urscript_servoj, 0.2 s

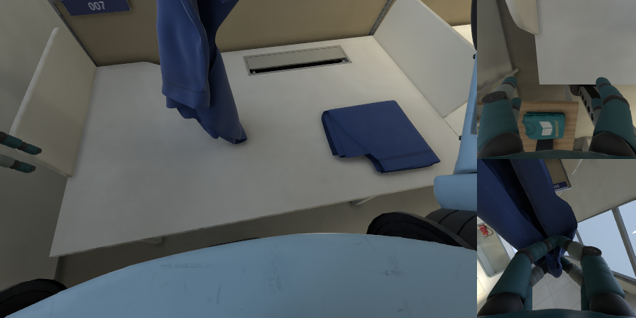R joints 110 32 -60 109 61 -76 -12, 507 -2 1338, 85 44 -28, -32 86 40, 0, tips 19 -2 131, 19 6 132, -19 8 130, -19 -9 130. L joints -6 81 31 122 96 -116 120, 344 397 1027, 0 0 -100, 0 -100 0, 112, tips 19 66 131, 19 -66 131, -19 -66 131, -19 66 131. Torso joints 655. Base. Head -10 62. Camera 116 -10 1336, 46 -8 -88, -17 -99 0
servoj([1.9141, 0.5551, -1.0557, 1.9109, 1.0598, -1.3317, -0.2107]) # right
rq_move(255) # right
set_thumb([0.019, -0.002, 0.131]) # right
set_index([0.019, 0.006, 0.132]) # right
set_middle([-0.019, 0.008, 0.130]) # right
set_ring([-0.019, -0.009, 0.130]) # right
servoj([-0.1016, 1.4203, 0.5367, 2.1234, 1.6730, -2.0176, 2.0984]) # left
rq_move(0) # left
set_thumb([0.019, 0.066, 0.131]) # left
set_index([0.019, -0.066, 0.131]) # left
set_middle([-0.019, -0.066, 0.131]) # left
set_ring([-0.019, 0.066, 0.131]) # left
set_torso([0.655])
set_base([0.000, 0.000, 0.0000])
set_head([-0.1732, 1.0821])

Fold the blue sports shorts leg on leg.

servoj([1.9574, 0.5342, -1.0271, 1.8519, 1.0131, -1.2710, -0.2855]) # right
set_thumb([0.019, 0.027, 0.110]) # right
set_index([0.019, -0.036, 0.095]) # right
set_middle([-0.019, -0.028, 0.100]) # right
set_ring([-0.019, 0.028, 0.102]) # right
servoj([-0.1016, 1.4192, 0.5373, 2.1238, 1.6728, -2.0183, 2.0986]) # left
set_base([0.000, 0.000, -0.0001])
